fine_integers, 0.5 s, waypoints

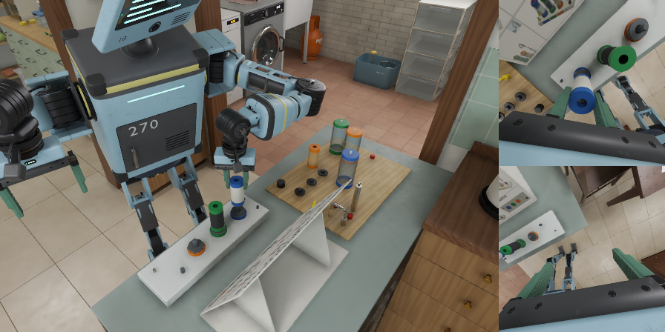R 391 -331 1184, 0 0 -100, 0 -100 0, 110. L 379 109 982, 0 0 -100, -64 -77 0, 40. Base. Camera 1023 -263 1650, -65 42 -63, 56 83 -2
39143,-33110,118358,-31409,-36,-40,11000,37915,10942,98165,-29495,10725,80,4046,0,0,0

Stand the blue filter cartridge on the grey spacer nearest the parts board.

39144,-33102,118346,-31413,8,1,11000,37923,10842,94572,-29557,10721,57,5346,-22,12,-3
